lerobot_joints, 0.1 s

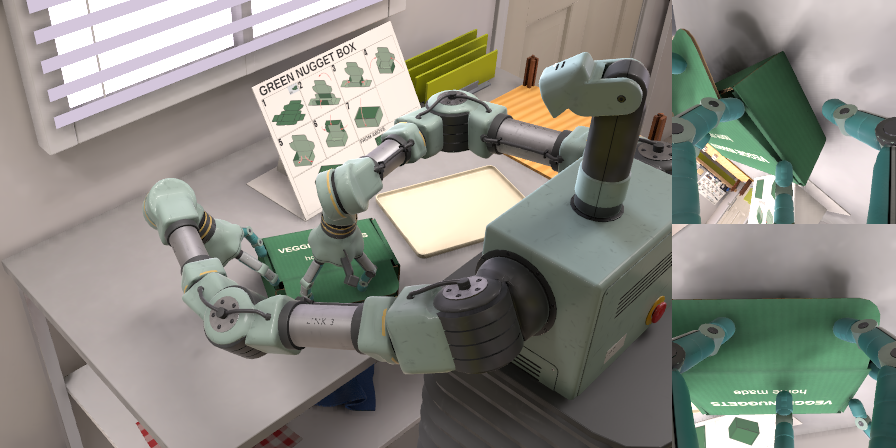R joints 84 0 -91 97 112 -119 105, 451 73 98, 21 -10 -97, 84 53 12, 96, tips 0 -56 147, 48 29 147, -48 28 147. L joints 64 23 -46 56 133 -128 -43, 570 149 80, -25 -53 -81, 34 73 -59, 77, tips 0 46 146, 41 -24 146, -40 -23 146. Torso joints 413. Base. Camera -383 890 1164, 55 -55 -63, -70 -71 0
{"right_j1.pos": 83.6, "right_j2.pos": -0.2, "right_j3.pos": -91.3, "right_j4.pos": 96.8, "right_j5.pos": 112.4, "right_j6.pos": -118.9, "right_j7.pos": 105.0, "right_grip.pos": 67, "right_thumb_x.pos": 0.0, "right_thumb_y.pos": -55.9, "right_thumb_z.pos": 146.8, "right_index_x.pos": 47.9, "right_index_y.pos": 28.7, "right_index_z.pos": 147.1, "right_middle_x.pos": -48.1, "right_middle_y.pos": 28.1, "right_middle_z.pos": 147.0, "left_j1.pos": 63.5, "left_j2.pos": 23.4, "left_j3.pos": -46.0, "left_j4.pos": 56.0, "left_j5.pos": 133.2, "left_j6.pos": -127.8, "left_j7.pos": -43.0, "left_grip.pos": 54, "left_thumb_x.pos": 0.0, "left_thumb_y.pos": 46.1, "left_thumb_z.pos": 146.5, "left_index_x.pos": 41.0, "left_index_y.pos": -23.8, "left_index_z.pos": 146.4, "left_middle_x.pos": -39.8, "left_middle_y.pos": -22.8, "left_middle_z.pos": 146.4, "t1.pos": 412.8, "forward.pos": 0.0, "left.pos": 0.0, "turn_left.pos": 0.0}

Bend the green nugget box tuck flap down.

{"right_j1.pos": 85.5, "right_j2.pos": -4.2, "right_j3.pos": -98.6, "right_j4.pos": 98.8, "right_j5.pos": 108.2, "right_j6.pos": -121.4, "right_j7.pos": 113.3, "right_grip.pos": 69, "right_thumb_x.pos": 0.0, "right_thumb_y.pos": -56.6, "right_thumb_z.pos": 147.0, "right_index_x.pos": 50.9, "right_index_y.pos": 26.8, "right_index_z.pos": 147.6, "right_middle_x.pos": -48.4, "right_middle_y.pos": 28.4, "right_middle_z.pos": 147.0, "left_j1.pos": 62.6, "left_j2.pos": 23.3, "left_j3.pos": -45.8, "left_j4.pos": 56.9, "left_j5.pos": 131.4, "left_j6.pos": -127.0, "left_j7.pos": -43.9, "left_grip.pos": 52, "left_thumb_x.pos": 0.0, "left_thumb_y.pos": 46.2, "left_thumb_z.pos": 146.5, "left_index_x.pos": 37.8, "left_index_y.pos": -11.6, "left_index_z.pos": 146.3, "left_middle_x.pos": -39.8, "left_middle_y.pos": -26.6, "left_middle_z.pos": 147.1, "t1.pos": 412.4, "forward.pos": 0.0, "left.pos": 0.0, "turn_left.pos": 0.0}
